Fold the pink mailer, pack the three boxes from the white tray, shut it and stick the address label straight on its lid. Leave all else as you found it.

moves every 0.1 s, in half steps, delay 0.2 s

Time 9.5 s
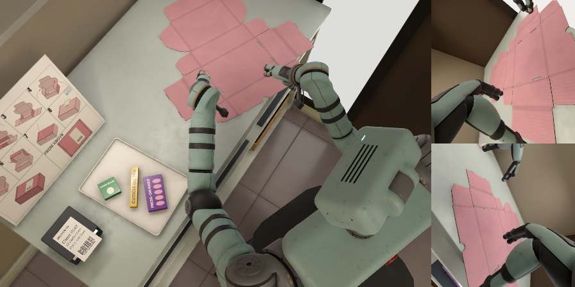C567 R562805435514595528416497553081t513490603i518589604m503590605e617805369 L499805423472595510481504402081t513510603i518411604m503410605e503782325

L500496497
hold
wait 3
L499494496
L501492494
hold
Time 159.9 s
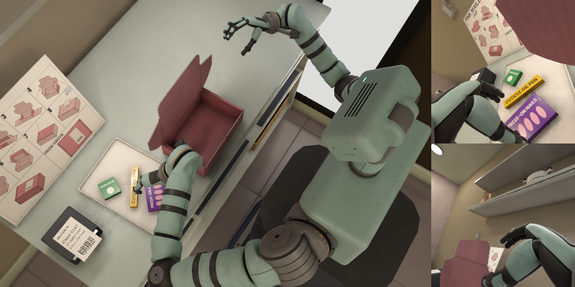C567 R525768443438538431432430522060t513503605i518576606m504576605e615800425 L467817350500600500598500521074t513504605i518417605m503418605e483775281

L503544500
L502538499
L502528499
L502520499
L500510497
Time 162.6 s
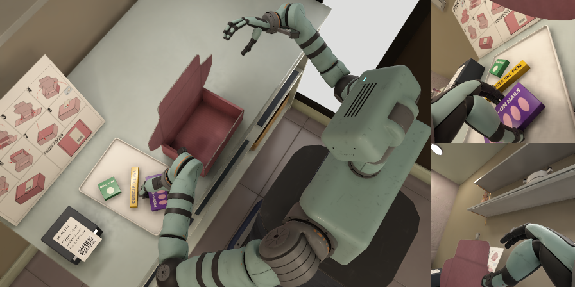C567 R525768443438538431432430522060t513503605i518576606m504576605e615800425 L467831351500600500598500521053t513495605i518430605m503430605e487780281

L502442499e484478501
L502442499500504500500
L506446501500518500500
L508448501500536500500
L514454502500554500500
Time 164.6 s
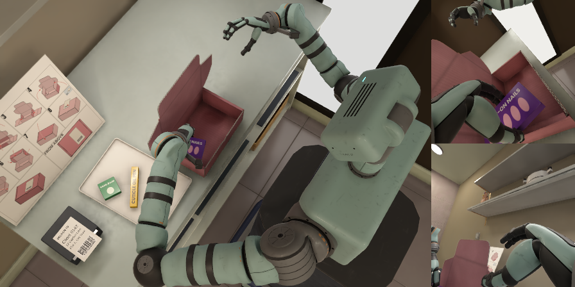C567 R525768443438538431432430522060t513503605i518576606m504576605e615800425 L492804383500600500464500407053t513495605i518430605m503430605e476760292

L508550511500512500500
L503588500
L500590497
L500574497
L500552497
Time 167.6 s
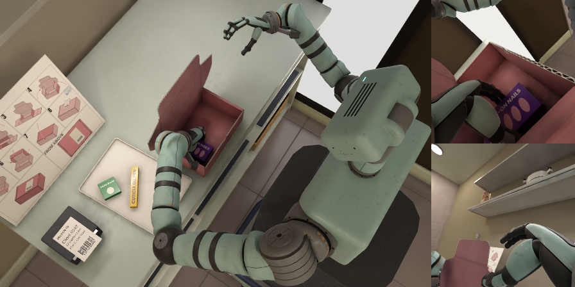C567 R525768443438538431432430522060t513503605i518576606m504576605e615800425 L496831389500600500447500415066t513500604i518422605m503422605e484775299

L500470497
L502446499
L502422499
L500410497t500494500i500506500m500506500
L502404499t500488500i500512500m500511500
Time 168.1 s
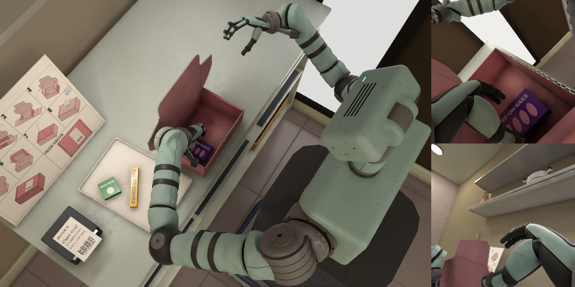C567 R525768443438538431432430522060t513503605i518576606m504576605e615800425 L496820389500600500448499415065t513500604i518422605m503422605e481769298

L498422490502492499500t500488500i500512500m500512500
L488458469502478499500t500495500i500502500m500501500
L475482447500460500500i500501500m500501500
L465490425500440500500i500501500m500501500
L457492410500426500500t500496500i500505500m500504500e504488397
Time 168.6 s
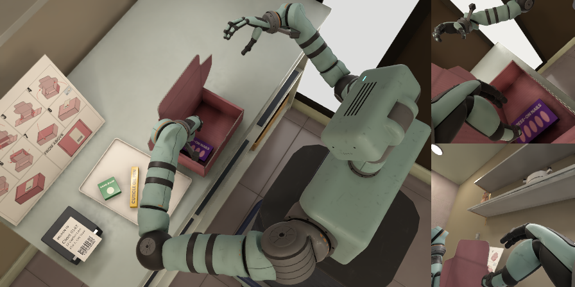C567 R525768443438537431432430522060t513503605i518576606m504576605e615800425 L493805383500600500463500407045t513489604i518432605m503431605e476760289

L451492405499418498500t499498500i500502500m500502500e513490396
L450494411499416498500t500497500i500502500m500501500
L451496422500418500500t500499500i500499500m500501500
L450498442500426500500
L452502463500434500500
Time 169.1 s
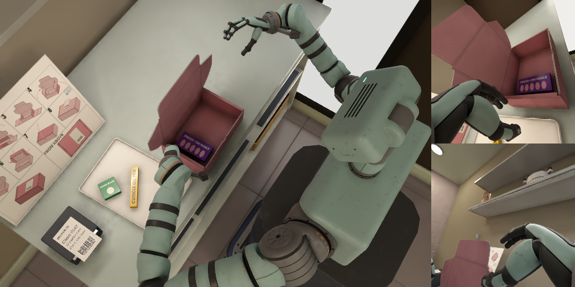C567 R525768442438538431432430522060t513503605i518576606m504576605e615800424 L479803359500600500536500407039t513487605i518435605m503434605e479756264

L450508481500436500500
L445512492498432501500
L442516501498428501500
L442520508500428500500
L446520511500432500500
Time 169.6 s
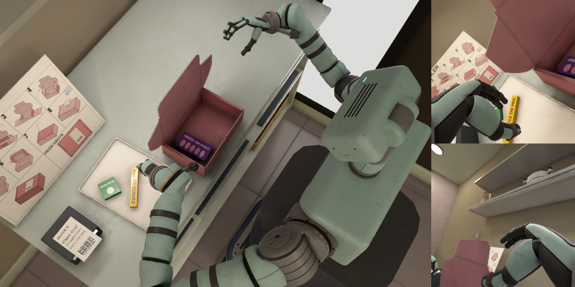C567 R525768443438538431432430522060t513503605i518576606m504576605e615800425 L464806354500600501585500447039t513486605i518435605m503435605e480760266

L450520513498438501500
L458518513498448501500
L468514510498460501500
L483508507500474500500
L495502503500488500500
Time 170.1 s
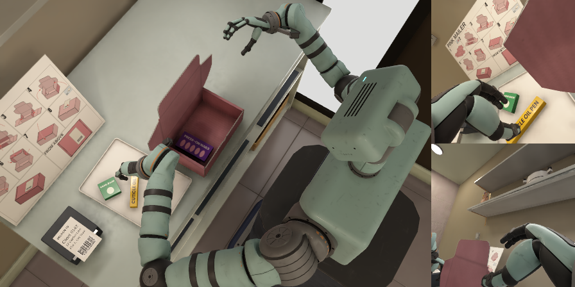C567 R525768443438538431432430522060t513503605i518576606m504576605e615800425 L451811357500600500600500498039t513486605i518435605m503435605e479766281

hold
hold
hold
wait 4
L503522500
L504546499
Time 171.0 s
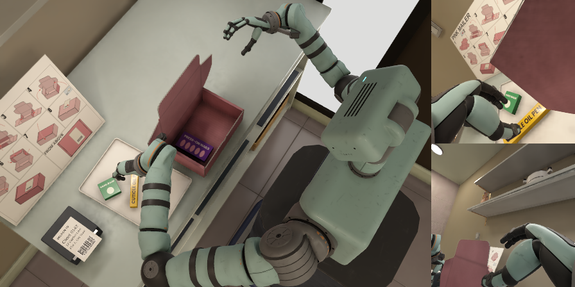C567 R525768443438538431432430522060t513503605i518576606m504576605e615800424 L450812358500600500600500503039t513486605i518435605m503435605e479767283

L504552499
L503550498
L502544499e506512505
L502536499
L500526497
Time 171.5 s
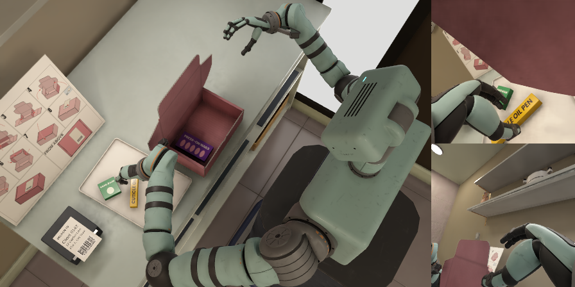C567 R525768443438538431432430522060t513503605i518576606m504576605e615800425 L451825358500600500600500503039t513486605i518435605m503435605e482772284

L500520497
L502510499
hold
hold
Lt500497500i500503500m500503500
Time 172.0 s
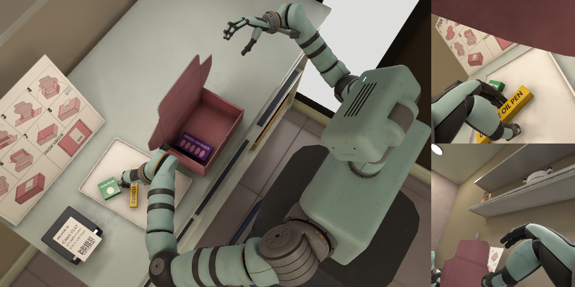C567 R525768443438538431432430522060t513503605i518576606m504576605e615800425 L451831358500600500600500503039t513486605i518435605m503435605e483774284

Lt500495500i500505500m500505500
Li500505500m500505500
Lt500496500i500505500m500505500
Lt500496500i500505500m500505500
Lt500496500i500505500m500505500
Lt500496500i500505500m500506500
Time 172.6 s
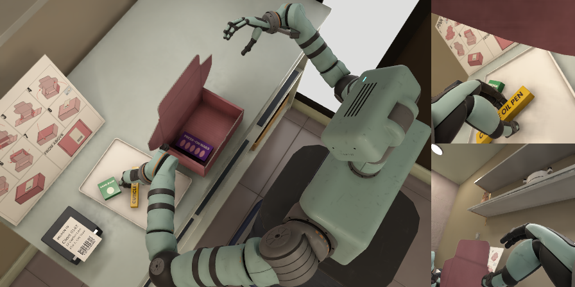C567 R525768443438538431432430522060t513503605i518576606m504576605e615800425 L451831358500600500600500503028t513481605i518441605m503441605e483774284

Lt500495500i500505500m500506500
Lt499498500i500505500m500503500
Lt500499500i500502500
Lt500494499i500503499m500503499
Lt501489497i500505498m500504498
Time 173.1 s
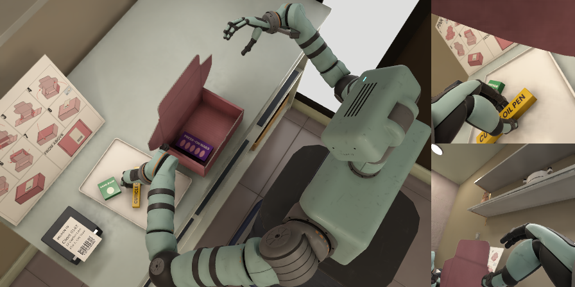C567 R525768443438538431432430522060t513503605i518576606m504576605e615800425 L451831358500600500600500503019t513479605i518447606m503447606e483774284

Lt501486496i500507498m500505498
Li500507498
Lt501487496i499508497m501506497
Li499509497
Lm500506498
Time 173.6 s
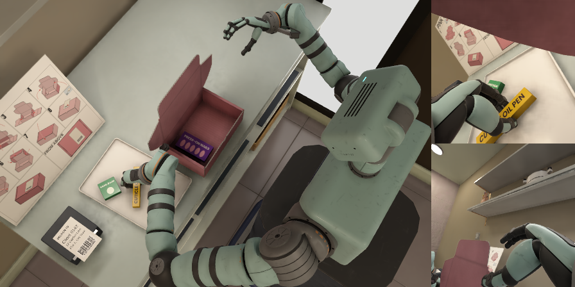C567 R525768443438538431432430522060t513503605i518576606m504576605e615800425 L451831358500600500600500503017t513477604i518447605m503447606e483774284

L502492499
L502472499
L502450499
L503440498
L505440497500504500500
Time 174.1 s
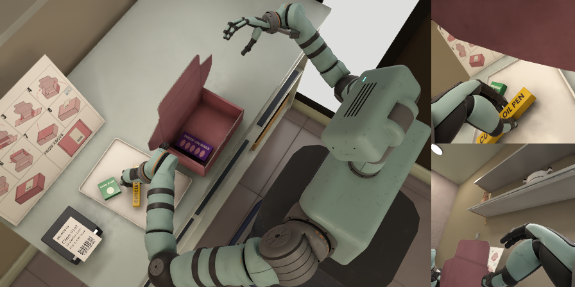C567 R525768443438538431432430522060t513503605i518576606m504576605e615800425 L451826358500600500600500503017t513477604i517448605m503448606e482772284

L520444493500520500500
L535446488500540500500
L550450485499562498500e489458439
L562454484499576498500
L571460487499586498500
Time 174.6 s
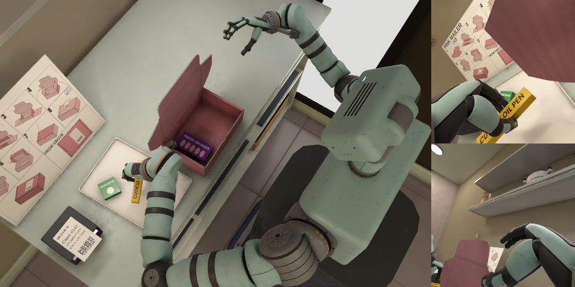C567 R525768443438538431432430522060t513503605i518576606m504576605e615800425 L456812356500600500598501482017t513477604i517448605m503448606e480767278

L576466493500590500500
L572476509500584500500
L567484526500576497500
L569492557500576497500t500487497i500508498
L572498589500580497500
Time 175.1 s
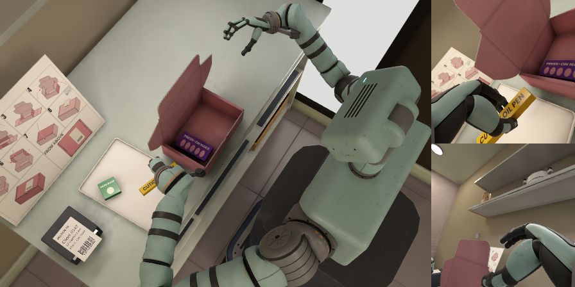C567 R525768442438538431432430522060t513503605i518576606m504576605e615800425 L477803357499600500551500414017t513477604i517448605m503448606e479756263

L580500618500586500500
L584500634500590500500
L580498636502586499500
L574498627502574499500
L556500595502554499500
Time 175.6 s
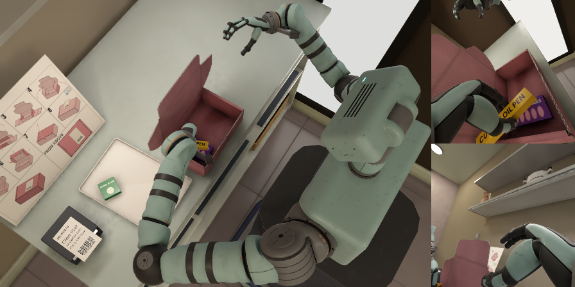C567 R525768443438538431432430522060t513503605i518576606m504576605e615800425 L497804388500600499474499403017t513477605i518448605m503448606e476759294

L537510560502534499500
L518546526503518500500
L506584505
L500590497
L500578497
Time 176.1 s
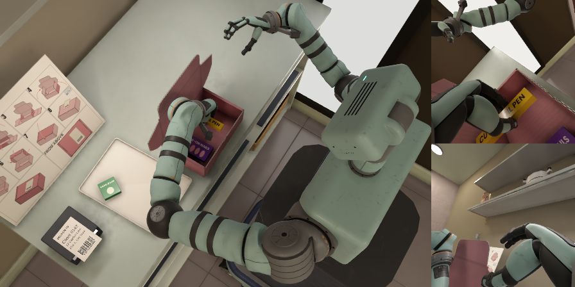C567 R526768443438538431432430522060t513503605i518576606m504576605e615800425 L506812403500600500447500415017t513477605i518448605m503448606e481763312

L502558499
L502538499
L500524497
L500514497
L500506497
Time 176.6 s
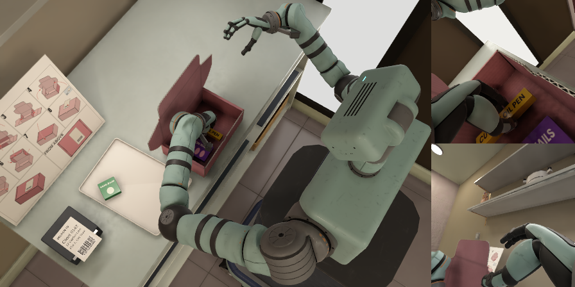C567 R525768443438538431432430522060t513503605i518576606m504576605e615800425 L506830403500600500447500415017t513477605i518448605m503448606e488774312

hold
hold
hold
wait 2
L499496496
hold
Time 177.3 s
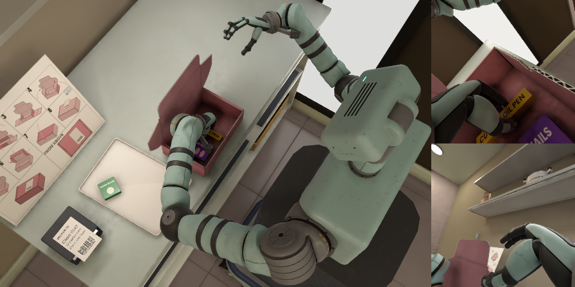C567 R525768443438538431432430522060t513503605i518576606m504576605e615800425 L506831403500600500447500415017t513477605i518448605m503448606e488775312

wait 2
Lt500493498i500504499m501503499
Lt500499500i500501500m500501500
Lt500501500i500499500m500499500
Lt500501500i500498500m500498500
Lt500502500i500497500m500497500
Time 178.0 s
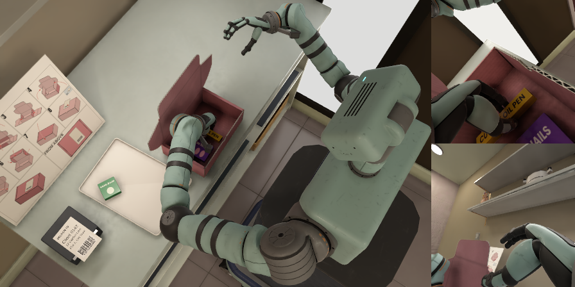C567 R525768443438538431432430522060t513503605i518576606m504576605e615800425 L505831403500600500447500415019t513479605i518447606m503447606e488775312

Lt500502500i500497500m500497500
Lt500505500i500494500m500493500
Lt500502500
Lm500497499
hold
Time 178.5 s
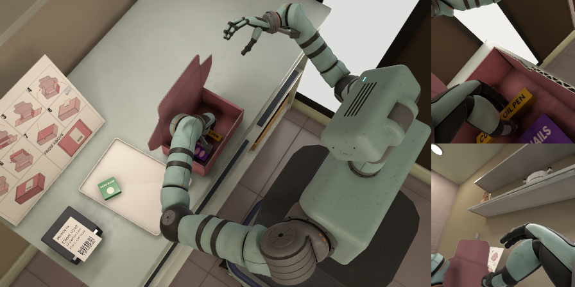C567 R525768443438538431432430522060t513503605i518576606m504576605e615800425 L505831403500600500447500415028t513482605i518442606m503441606e488775312

hold
Lt500499500
L500486497
L500468497
L502442499
L502416499
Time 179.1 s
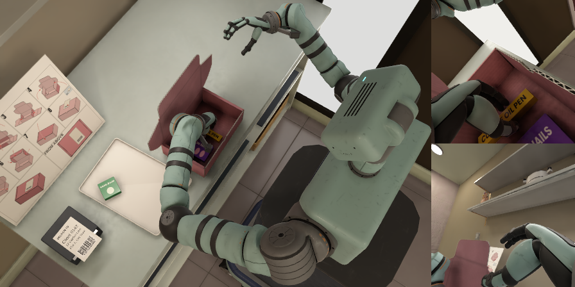C567 R525768443438538431432430522060t513503605i518576606m504576605e615800425 L505828402500600500447500415030t513482605i518440606m503440605e487773312

L500406497t500505499i500495499m500495500
L499408496500498500500t500510499i500490499m500490500
L494430485499488498500t500515500i500485500m500485500
L488462465499470498500t500517500i500484500m501484500
L475484439500446500500
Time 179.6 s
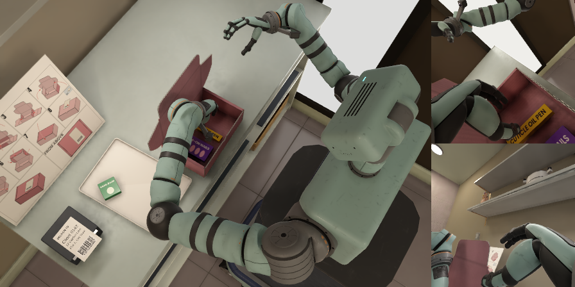C567 R525768443438538431432430522060t513503605i518576606m504576605e615800425 L505807402499600500449500414043t513488604i518433605m503433605e481763311

L461492415500424500500m500494500e481498403
L451492398500408500500m500498500e492504394
L444492388500398500500e498502396
L437494388502402499500
L432498392500412500500
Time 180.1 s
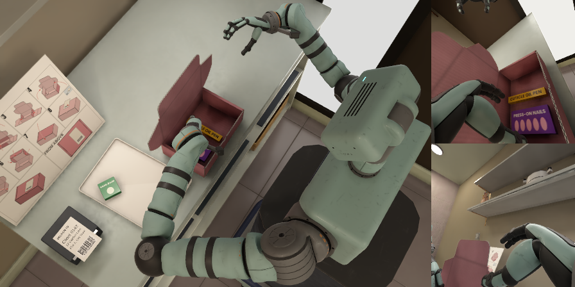C567 R525768443438538431432430522060t513503605i518576606m504576605e615800424 L493803378500600500522500402071t513503604i518419605m504419605e476760285

L428498404498432501500
L427498419497458500500
L419502440497482500500
L407508460498500501500
L395514478500512500500
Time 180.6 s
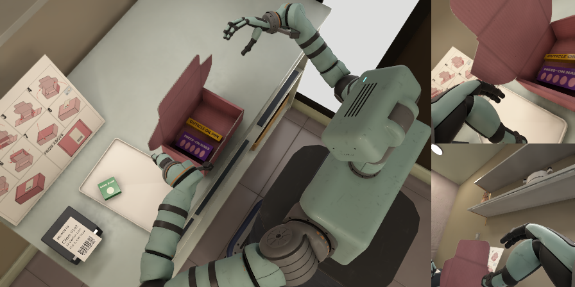C567 R525768443438538431432430522060t513503605i518576606m504576605e615800425 L476803356500600500568500426071t513503604i518419605m504419605e478756266

L385518492500518500500
L384520501501520502500
L388520507501520502500
L404518509501518502500
L425514508500516503500
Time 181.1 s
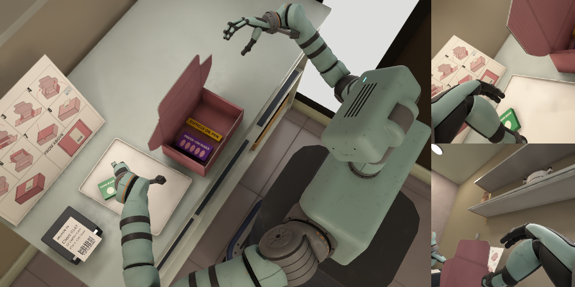C567 R525768443438538431432430522060t513503605i518576606m504576605e615800425 L445809352501600500557500418071t513503604i518419605m504419605e479752262

L455508505500510503500
L482502503
hold
hold
hold
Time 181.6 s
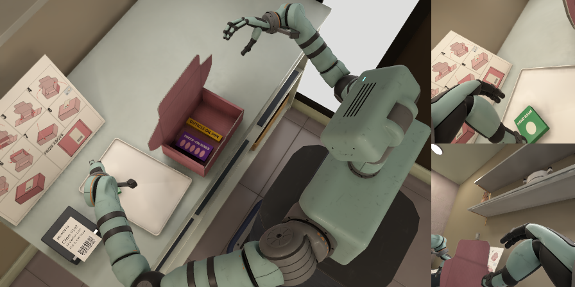C567 R525768443438538431432430522060t513503605i518576606m504576605e615800425 L431812354500600500549500413071t513503604i518419605m504419605e477754270

hold
hold
L504498502
hold
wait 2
L504522495
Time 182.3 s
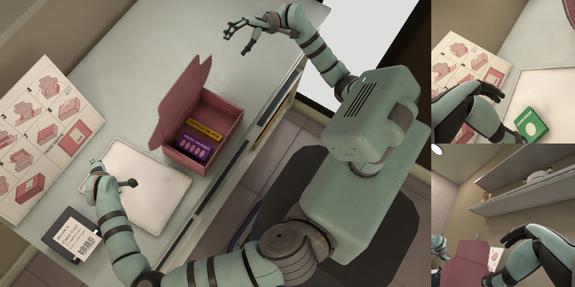C567 R525768443438538431432430522060t513503605i518576606m504576605e615800425 L431812354500600500549500413071t513503604i518419605m504419605e477754270

L506546491
L504552492
L504548495
L502544496
L502538499
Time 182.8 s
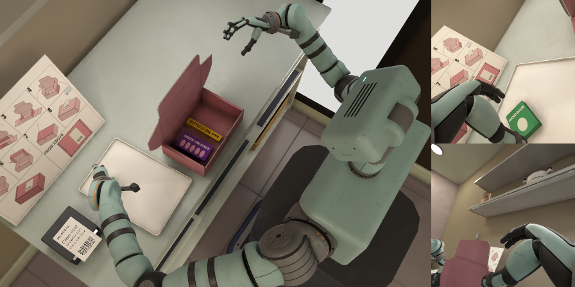C567 R525768443438538431432430522060t513503605i518576606m504576605e615800425 L431820353500600500549500413071t513503604i518419605m504419605e478759271

L502528499
L503520498
hold
L502500499
hold
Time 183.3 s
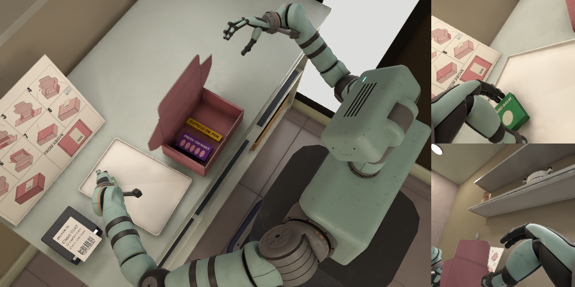C567 R525768443438538431432430522060t513503605i518576606m504576605e615800425 L432831353500600500549500413071t513503604i518419605m504419605e479764273

Lt500494500i500506500m500505500
hold
Lt500494500i500506500m500505500
Lt500494500i500506500m500505500
Lt499494500i500506500m500505500
Lt499495500i500506500m500505500
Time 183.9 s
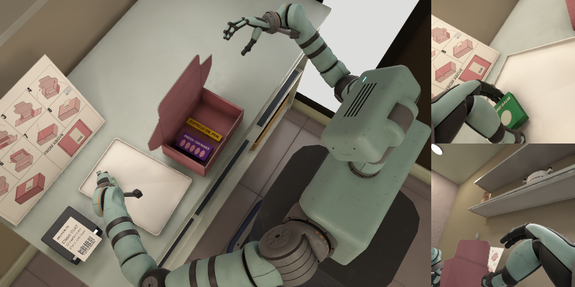C567 R525768443438538431432430522060t513503605i518576606m504576605e615800425 L432831353500600500549500413059t513497604i518426605m504424605e479764273

Lt499500500i500501500m500505500
Lm500502500
Lt501494500i500503500
Lt501488500i499507500
Lt501485499i499509499m500503499
hold
Li500509499m500505499
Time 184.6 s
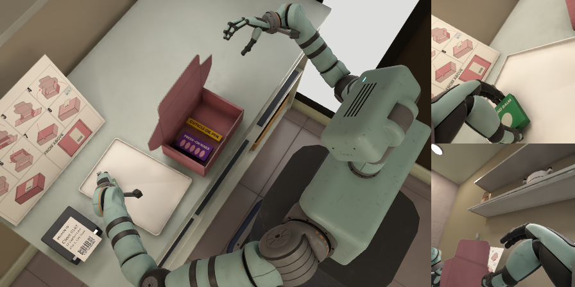C567 R525768443438538431432430522060t513503605i518576606m504576605e615800425 L432831353500600500549500413051t513493604i518430605m504429605e479764273

hold
hold
L502474499
L502450499
L504438499
L513438498500498500500
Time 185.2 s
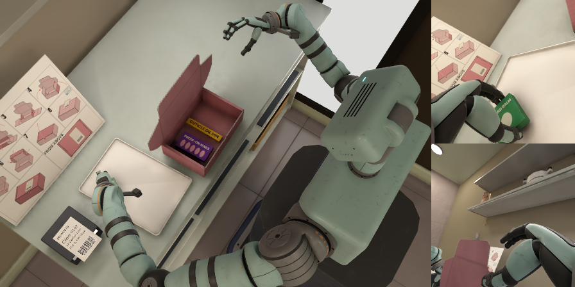C567 R525768443438538431432430522060t513503605i518576606m504576605e615800425 L431826353500600500549500413050t513492604i518430605m504429605e479762272

L545438495500494500500
L586438494499488498500
L626442495499480498500
L651446500502476499500
L653458513502476499500
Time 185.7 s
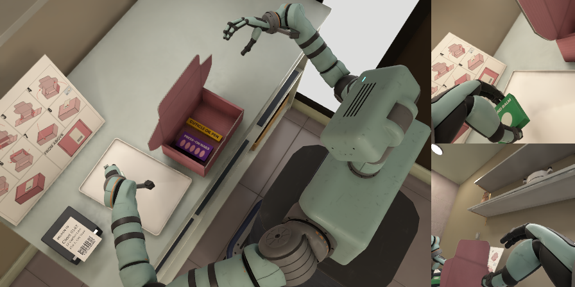C567 R525768443438538431432430522060t513503605i518576606m504576605e615800425 L449810352499600500557500418050t513492604i518430605m504429605e479753262

L642470533499478498500
L621484562499480498500
L603494592499482498500
L593498620499482498500
L588498641500482500500e517534686
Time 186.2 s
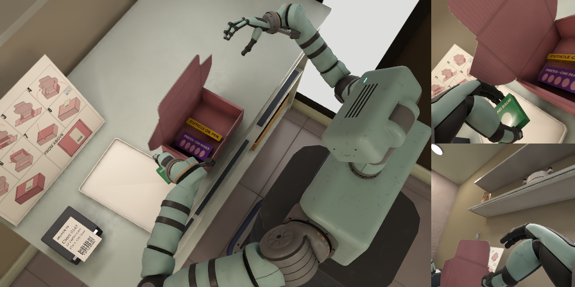C567 R525768442438538431432430522060t513503605i518576606m504576605e615800425 L481804362500600500572500431050t513492604i518430605m504429605e478758269

L584498649500484500500e539518685
L577498649502484499500e558508671
L564498634503486500500
L551500611503488500500
L531504573t499487499
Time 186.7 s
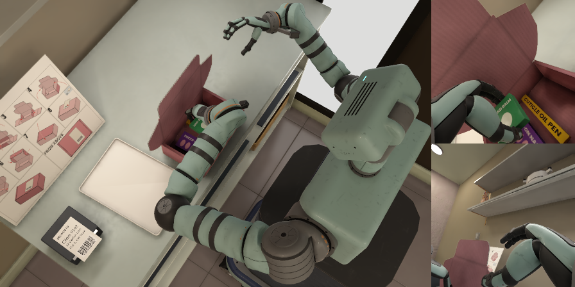C567 R525768443438538431432430522060t513503605i518576606m504576605e615800424 L505804404500600499583499444050t513492604i518430605m504429605e489766324

L516516540503496500500
L505554514
L498590501
L498590497e515530494
L499572496e512520496
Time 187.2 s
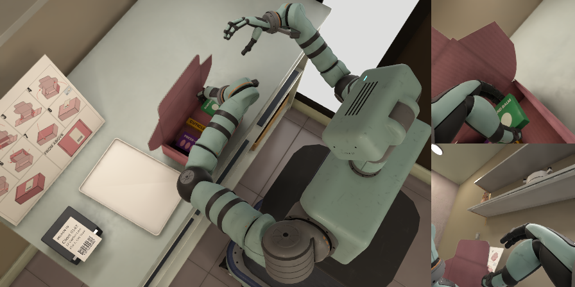C567 R525768443438538431432430522060t513503605i518576606m504576605e615800424 L510816416500600500585500448050t511492604i518430605m504429605e499769334

L499550496
L499534496
L499522496
L500514497t502487499
L499506498
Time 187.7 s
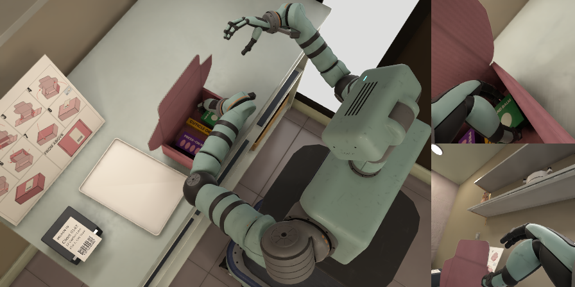C567 R525768443438538431432430522060t513503605i518576606m504576605e615800424 L510830415500600500585500447050t511492604i518431605m504429605e502774334

hold
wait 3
L499496496
hold
L499496496
hold
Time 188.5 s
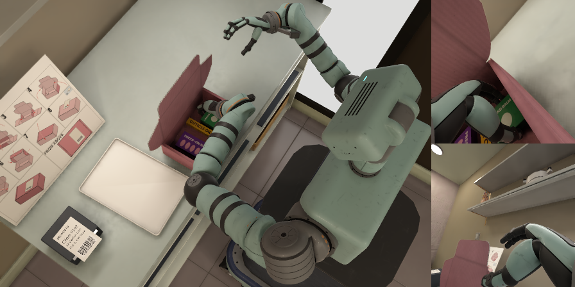C567 R525768443438538431432430522060t513503605i518576606m504576605e615800424 L509831415500600500585500447050t512492605i518430605m504429605e502774334

hold
hold
Le516528491
L503496498e536556482
Le548562481
Le553558482
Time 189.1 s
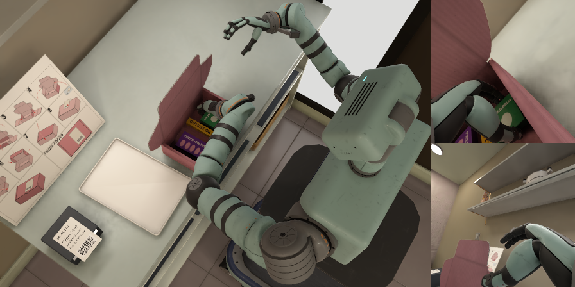C567 R525768443438538431432430522060t513503605i518576606m504576605e615800424 L509831415500600500585500447050t512492605i518430605m504429605e505780331

Le557550487
L500498497e541532493
L500498497e518512497
hold
hold
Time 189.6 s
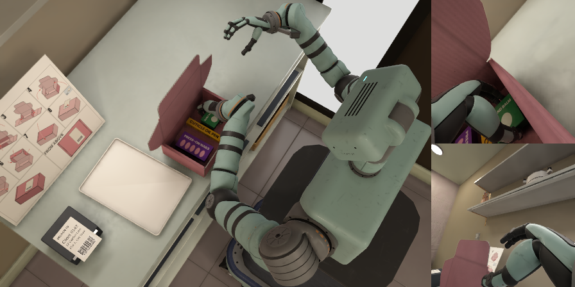C567 R526768443438538431432430522060t513503605i518576606m504576605e615800425 L509831415500600500585500447050t512492605i518430605m504429605e517791328

hold
Re522486521
Re549470542
Re553460548
Re548456547
Re541456545
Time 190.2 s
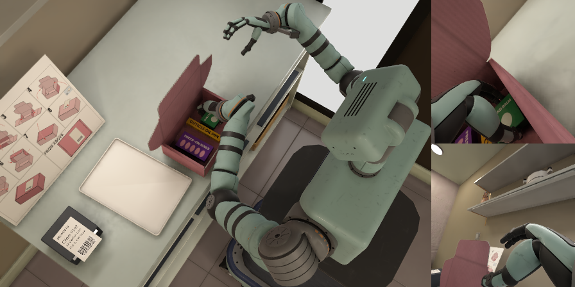C567 R525768443438538431432430522060t513503605i518576606m504576605e620797429 L509831415500600500585500447050t512492605i518430605m504429605e517791328

Re524470527
hold
hold
hold
Lt501488499i500508500m500503500
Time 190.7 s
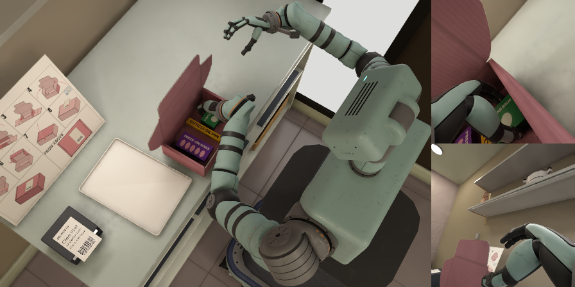C567 R525768443438538431432430522060t513503605i518576606m504576605e629789438 L509831415500600500585500447050t512492605i518430605m504429605e517790328

Lt500495500i500504500m500502500
Lt500501500i500499500m500499500
hold
Lt500501500i500498500m500498500
Lt500502500i500498500m500498500
Lt500504500i500496500m500496500
Li500495500
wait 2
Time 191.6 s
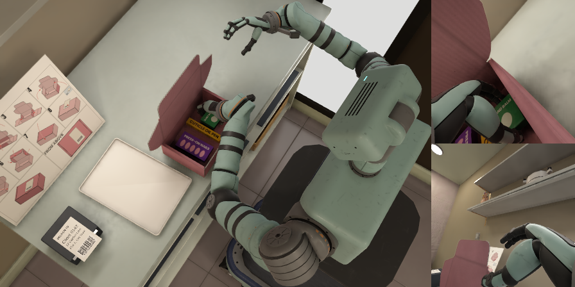C567 R525768443438538431432430522060t513503605i518576606m504576605e629789437 L509831415500600500585500447060t512497605i518425605m504425605e517790328

hold
L500484497e492494503
L500466497e483488507
L500440497e484484509
L500416497t500499500i500502500m500501500e489482512
L502406496t500493500i500508500m500507500e491480518
